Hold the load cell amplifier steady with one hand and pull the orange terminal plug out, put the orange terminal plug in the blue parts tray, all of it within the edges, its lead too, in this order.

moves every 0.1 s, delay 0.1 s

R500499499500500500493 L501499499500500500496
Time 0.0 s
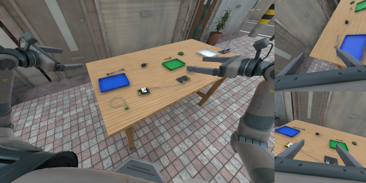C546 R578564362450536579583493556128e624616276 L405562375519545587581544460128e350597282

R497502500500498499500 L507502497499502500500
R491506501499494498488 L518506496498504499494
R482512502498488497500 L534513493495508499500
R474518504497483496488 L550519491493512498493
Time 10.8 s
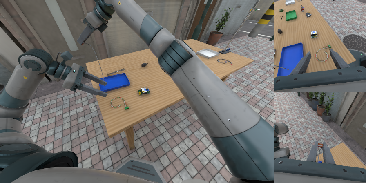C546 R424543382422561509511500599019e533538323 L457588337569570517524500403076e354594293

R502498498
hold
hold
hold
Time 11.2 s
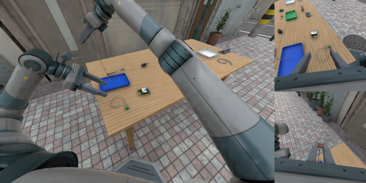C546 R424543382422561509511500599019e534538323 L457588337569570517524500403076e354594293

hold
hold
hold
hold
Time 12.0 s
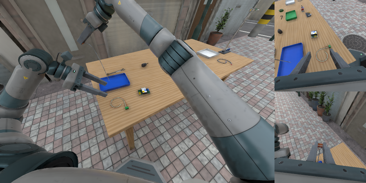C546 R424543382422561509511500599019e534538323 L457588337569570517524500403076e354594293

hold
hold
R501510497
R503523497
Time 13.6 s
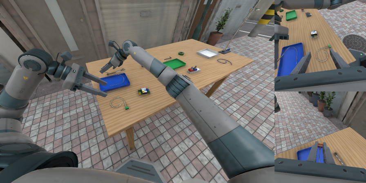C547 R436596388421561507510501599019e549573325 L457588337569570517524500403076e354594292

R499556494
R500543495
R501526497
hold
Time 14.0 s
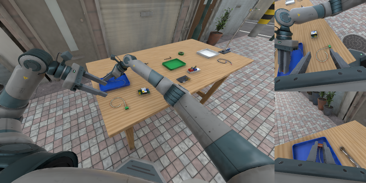C547 R435613386421561508510501599019e548585322 L457588337569570517524500403076e354594292

hold
hold
hold
hold
R501499498500500500514
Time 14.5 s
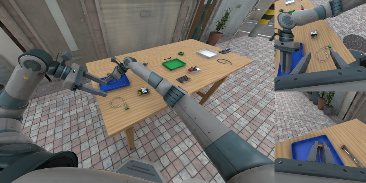C546 R435615386422562508511501599019e548587321 L457588337569570517524500403076e354594292

hold
hold
hold
R504494499
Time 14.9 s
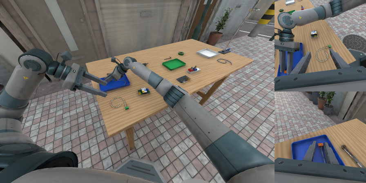C546 R435615386422562508511501599033e548587321 L457588337569570517524500403076e354594292

R509484498
R518471497
R527458496
R535450495
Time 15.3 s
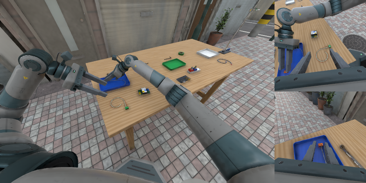C547 R438611386422562508511501599033e550586322 L457588337569570517524500403076e354594292

R540446495
R539449495500500500500
R535455495
R526467495
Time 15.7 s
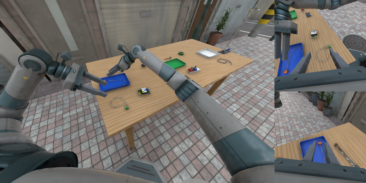C546 R450595385422562509511500599033e561579324 L457588337569570517524500403076e354594292

hold
R507490498
hold
hold
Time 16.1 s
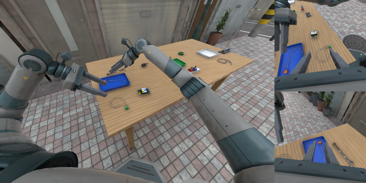C546 R455589384422562508511500599033e567576325 L457588337569570517524500403076e354594292

hold
hold
hold
R501499498
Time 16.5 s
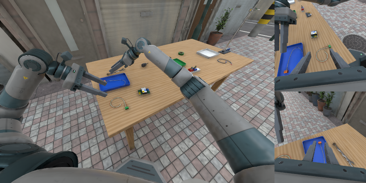C546 R455589384422562508511501599033e567576325 L457588337569570517524500403076e354594292

hold
hold
hold
hold
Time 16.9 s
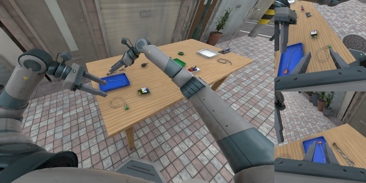C546 R455589384422562508511501599033e567576325 L457588337569570517524500403076e354594292

done
